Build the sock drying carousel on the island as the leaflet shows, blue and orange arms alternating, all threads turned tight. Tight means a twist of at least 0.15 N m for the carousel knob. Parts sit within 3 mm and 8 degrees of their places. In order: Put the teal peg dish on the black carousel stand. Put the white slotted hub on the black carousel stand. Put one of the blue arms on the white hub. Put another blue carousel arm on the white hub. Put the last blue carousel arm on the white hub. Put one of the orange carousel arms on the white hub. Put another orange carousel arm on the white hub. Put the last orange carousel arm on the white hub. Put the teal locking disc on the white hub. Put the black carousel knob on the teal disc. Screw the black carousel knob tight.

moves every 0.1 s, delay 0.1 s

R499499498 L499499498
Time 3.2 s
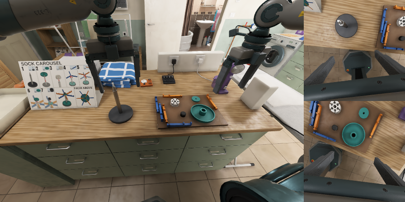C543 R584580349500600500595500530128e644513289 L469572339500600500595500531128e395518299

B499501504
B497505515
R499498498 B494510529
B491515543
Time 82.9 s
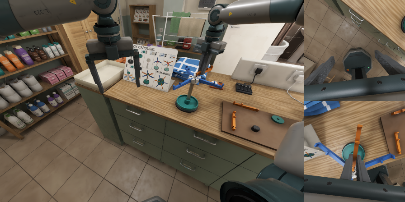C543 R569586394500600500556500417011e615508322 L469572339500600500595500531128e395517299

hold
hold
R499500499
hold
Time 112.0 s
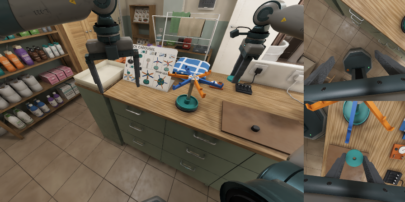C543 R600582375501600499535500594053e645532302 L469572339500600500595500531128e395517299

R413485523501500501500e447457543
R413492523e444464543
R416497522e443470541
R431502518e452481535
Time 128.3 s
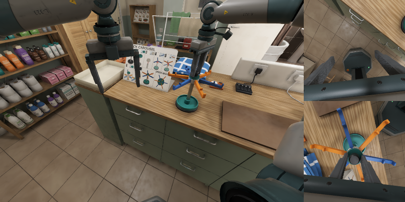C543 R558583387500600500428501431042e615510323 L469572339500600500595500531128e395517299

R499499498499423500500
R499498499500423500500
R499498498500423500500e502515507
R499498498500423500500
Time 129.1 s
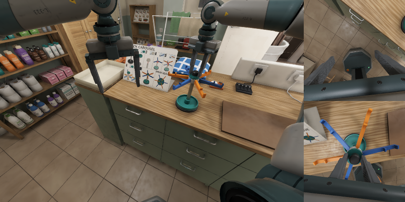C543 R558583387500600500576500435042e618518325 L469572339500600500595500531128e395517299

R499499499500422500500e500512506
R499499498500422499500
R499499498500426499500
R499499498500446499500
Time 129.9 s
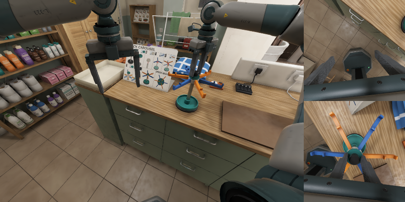C543 R558583387500600500588500548042e619522327 L469572339500600500595500531128e395517299

hold
hold
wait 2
R499499499500500500460
R499499499500500500460
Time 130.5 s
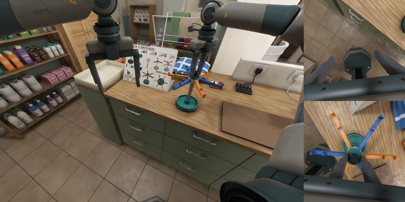C543 R558583387500600500587500549042e619522327 L469572339500600500595500531128e395517299

R499499498500500500465
hold
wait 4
R499499498500523500500e495492500
R499499498500547500500
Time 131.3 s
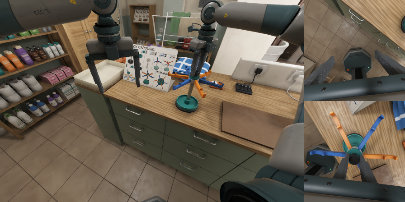C543 R558583387500600500587500549031e619522327 L469572339500600500595500531128e395517299

R499499498500566500500
R499499498500573500500
R499499498500576500500e494488499
R499498498500577500500
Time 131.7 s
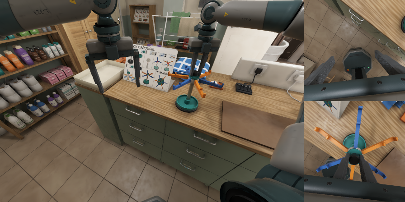C543 R558583387500600500600500494031e618518326 L469572339500600500595500531128e395517299

R498498498500578500500
R498498498500577500500e493489499
R498498499500577500500
R498498499500577500500
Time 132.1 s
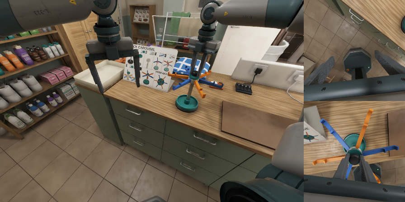C543 R558583387500600500563500422031e617514324 L469572339500600500595500531128e395517299

R498498499500578500500e492487498
R498498499500577500500
R498498499500575500500e493491500
R498498499500573500500
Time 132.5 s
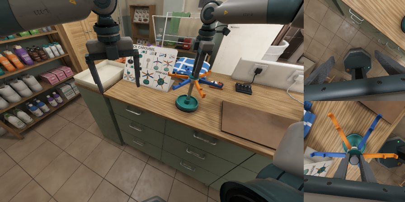C543 R558583387500600500484500401031e615510323 L469572339500600500595500531128e395517299

R498498499500574500500e492490499
R498498500500575500500
R498498500500576500500e488485498
R498498500500577500500
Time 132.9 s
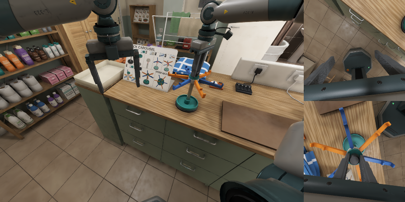C543 R558583387500600500418500443031e613506322 L469572339500600500595500531128e395517299

R498498500500577500500e486482497
R499498500500577500500
R499498500500577500500
R499498500500578500500e480479496
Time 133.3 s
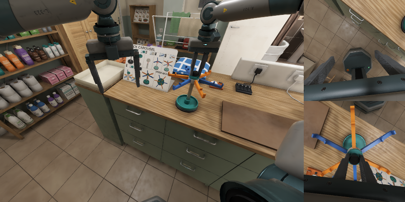C543 R558584387500600500402500522031e610500320 L469572339500600500595500531128e395517299

R499498500500578499500
R499498500500577499500e477480496
R499498500500572499500e487490500
R499498500500564499500e500504504
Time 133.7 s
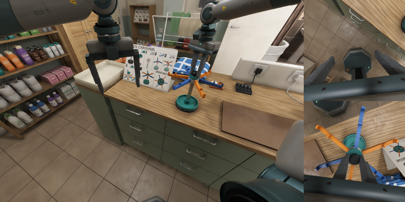C543 R558584387499600500451500587031e604493318 L469572339500600500595500531128e395517299

R499497499500552499500e508513507
R500497499500539500511e510515507
R499497499500525500500
hold
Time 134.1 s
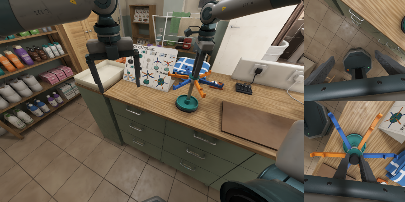C543 R558583387500600500511500599038e606495318 L469572339500600500595500531128e395517299

hold
R500499498500500500500
R500499499500482500500e504510506
R500499499500459500500
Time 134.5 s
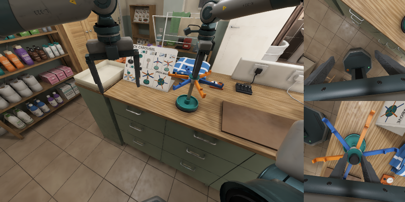C543 R558583387500600500522500598042e606496319 L469572339500600500595500531128e395517299

R500499499500439500500
R499499499500429500500e512522509
R499499498500425500500
R499499498501423500500
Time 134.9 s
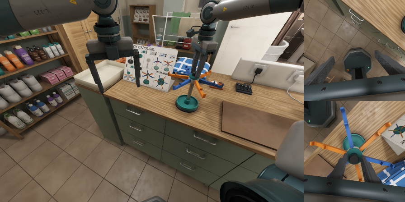C543 R558583387500600500469500595042e610500320 L469572339500600500595500531128e395517299

R499499498501423500500e510521508
R500499498500423500500
R500499499500423500500
R500499499500423500500e506519508
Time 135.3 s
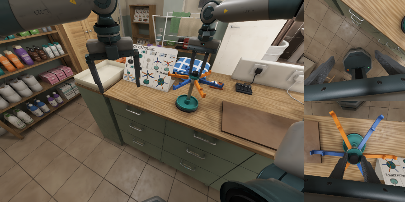C543 R558583387500600500409500542042e614506322 L469572339500600500595500531128e395517299

R499499499500422500500
R499499498500422500500
R499499498500423500500e504516507
R499498498500423500500
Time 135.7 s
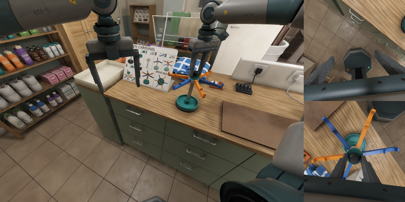C543 R558583387500600500408500460042e616511324 L469572339500600500595500531128e395517299

R499499499500423500500
R500499499500423500500e502515507
R500499499500423500500
R500499498500423500500
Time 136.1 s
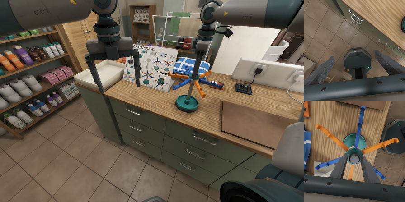C543 R558583387500600500468500405042e617516325 L469572339500600500595500531128e395517299

R499498498500422500500e501513506
R499498498500422500500
R499498498500423500500
R499499499500423500500e499511506
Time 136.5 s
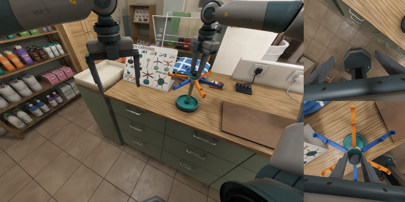C543 R558583387500600500549500413042e618519326 L469572339500600500595500531128e395517299

R499499499500423500500
R499499499500423499500e499512506
R499499499500423499500
R499499498500424499500
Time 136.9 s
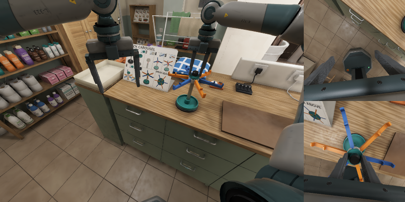C543 R558583387500600500598500478042e619522327 L469572339500600500595500531128e395517299

R500499498500441500500
R499498498500464500500
hold
R500499498500494500460
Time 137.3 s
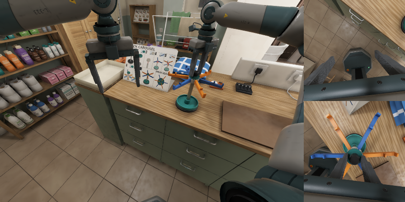C543 R558583387500600500590500544042e619524328 L469572339500600500595500531128e395517299

R500499499500498500460
R500499499500500500460
R499499498500500500490
R499499498500500500490
R499499498500500500490
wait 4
R499499498500523500500
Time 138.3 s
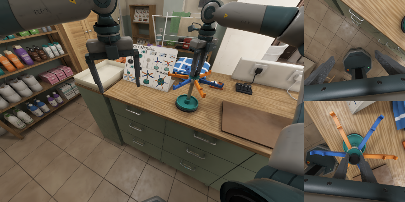C543 R558583387500600500587500549031e619524328 L469572339500600500595500531128e395517299

R499499498500547500500
R499499498500565500500
R499499498500573500500e496492500
R499499498500576500500
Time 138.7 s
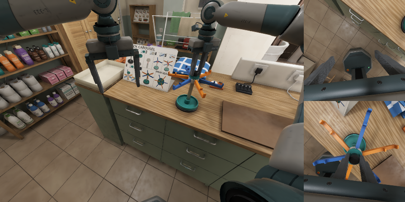C543 R558583387500600500599500514031e619522327 L469572339500600500595500531128e395517299

R499499498500577500500
R498499498500577500500e495491499
R498499498500577500500
R498499499500577500500e495491499
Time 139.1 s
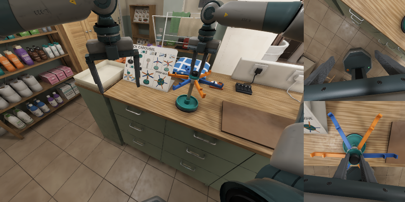C543 R558583387500600500577500437031e618519326 L469572339500600500595500531128e395517299

R498499499500577500500
R498499499500578500500e494490499
R498498499500578500500
R498498499500578500500
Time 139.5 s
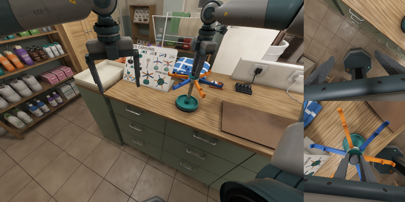C543 R558583387500600500505500400031e617516325 L469572339500600500595500531128e395517299

R498498499500577500500e493488499
R498498499500577500500
R498498499500577500500
R498498500500577500500e490486498
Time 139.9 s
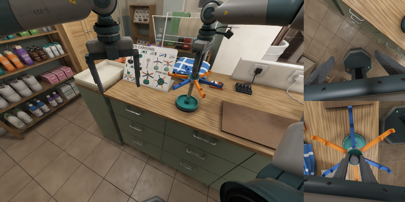C543 R558583387500600500429500430031e616512324 L469572339500600500595500531128e395517299

R498498500500578500500
R498498500500578500500
R498498500501578500500e488483497
R499498500501577500500
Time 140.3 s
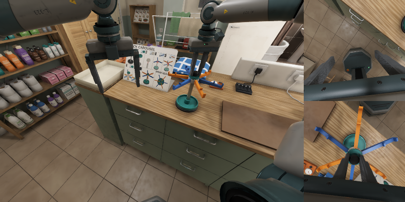C543 R558583387500600500400500506031e613506322 L469572339500600500595500531128e395517299

R499498500501577500500
R499498500500577500500e484481497
R499498500500576499500e485483498
R499498500500571499500e490491500
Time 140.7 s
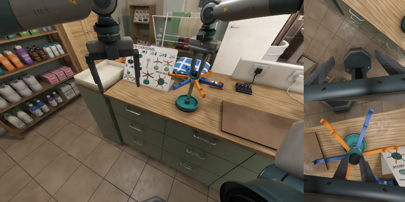C543 R558583387500600500437500578031e610500320 L469572339500600500595500531128e395517299

R499498500500562499500e496500503
R499498499500549499500
R499498499500536500511
R499498499500522500500
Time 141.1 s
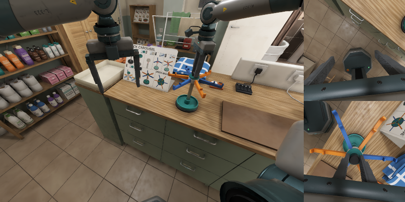C543 R558583387500600500502500600031e609498320 L469572339500600500595500531128e395517299

hold
hold
R500498499500498500500
R500498499500478500500
